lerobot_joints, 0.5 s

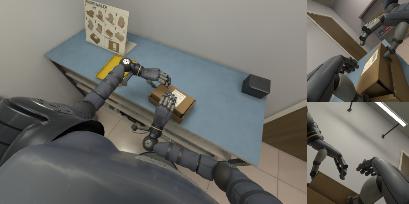R joints 25 2 -96 84 -85 -95 99, 416 108 932, 96 2 -28, 28 0 96, 70, tips 15 4 124, 21 89 126, 4 89 125, -12 90 122, -28 92 108. L joints 16 31 -10 86 102 -77 -85, 500 170 911, 18 -55 -81, -4 82 -57, 73, tips 15 -3 124, 21 -92 125, 4 -91 125, -12 -93 122, -27 -94 108. Torso joints 757. Base. Head 26 60. Camera 107 29 1452, 45 22 -87, 44 -90 0
{"right_j1.pos": 24.7, "right_j2.pos": 1.5, "right_j3.pos": -96.3, "right_j4.pos": 83.8, "right_j5.pos": -85.3, "right_j6.pos": -94.7, "right_j7.pos": 98.7, "right_grip.pos": 73, "right_thumb_x.pos": 14.8, "right_thumb_y.pos": 3.7, "right_thumb_z.pos": 124.1, "right_index_x.pos": 21.0, "right_index_y.pos": 88.9, "right_index_z.pos": 125.6, "right_middle_x.pos": 4.1, "right_middle_y.pos": 89.2, "right_middle_z.pos": 125.5, "right_ring_x.pos": -12.3, "right_ring_y.pos": 90.1, "right_ring_z.pos": 121.8, "right_little_x.pos": -27.7, "right_little_y.pos": 91.6, "right_little_z.pos": 108.4, "left_j1.pos": 16.2, "left_j2.pos": 30.8, "left_j3.pos": -10.1, "left_j4.pos": 85.8, "left_j5.pos": 101.9, "left_j6.pos": -76.6, "left_j7.pos": -85.0, "left_grip.pos": 76, "left_thumb_x.pos": 14.8, "left_thumb_y.pos": -3.2, "left_thumb_z.pos": 124.4, "left_index_x.pos": 20.7, "left_index_y.pos": -91.7, "left_index_z.pos": 125.0, "left_middle_x.pos": 3.7, "left_middle_y.pos": -91.3, "left_middle_z.pos": 125.3, "left_ring_x.pos": -12.3, "left_ring_y.pos": -92.6, "left_ring_z.pos": 121.7, "left_little_x.pos": -27.4, "left_little_y.pos": -93.7, "left_little_z.pos": 107.6, "t1.pos": 757.1, "forward.pos": 0.0, "left.pos": 0.0, "turn_left.pos": 0.0, "pan.pos": 26.1, "tilt.pos": 60.0}

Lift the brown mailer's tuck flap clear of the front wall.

{"right_j1.pos": 27.7, "right_j2.pos": 2.8, "right_j3.pos": -94.9, "right_j4.pos": 90.8, "right_j5.pos": -83.1, "right_j6.pos": -93.7, "right_j7.pos": 93.1, "right_grip.pos": 73, "right_thumb_x.pos": 15.0, "right_thumb_y.pos": 4.5, "right_thumb_z.pos": 124.2, "right_index_x.pos": 21.1, "right_index_y.pos": 89.4, "right_index_z.pos": 125.4, "right_middle_x.pos": 4.1, "right_middle_y.pos": 89.9, "right_middle_z.pos": 125.4, "right_ring_x.pos": -12.2, "right_ring_y.pos": 90.3, "right_ring_z.pos": 121.8, "right_little_x.pos": -27.7, "right_little_y.pos": 91.5, "right_little_z.pos": 108.8, "left_j1.pos": 16.2, "left_j2.pos": 30.2, "left_j3.pos": -10.2, "left_j4.pos": 84.3, "left_j5.pos": 102.2, "left_j6.pos": -76.9, "left_j7.pos": -86.1, "left_grip.pos": 89, "left_thumb_x.pos": 15.8, "left_thumb_y.pos": 9.7, "left_thumb_z.pos": 122.5, "left_index_x.pos": 20.7, "left_index_y.pos": -91.9, "left_index_z.pos": 125.0, "left_middle_x.pos": 3.7, "left_middle_y.pos": -91.5, "left_middle_z.pos": 125.3, "left_ring_x.pos": -12.3, "left_ring_y.pos": -92.1, "left_ring_z.pos": 121.7, "left_little_x.pos": -27.4, "left_little_y.pos": -93.8, "left_little_z.pos": 107.8, "t1.pos": 756.2, "forward.pos": 0.0, "left.pos": 0.0, "turn_left.pos": 0.0, "pan.pos": 26.1, "tilt.pos": 60.0}
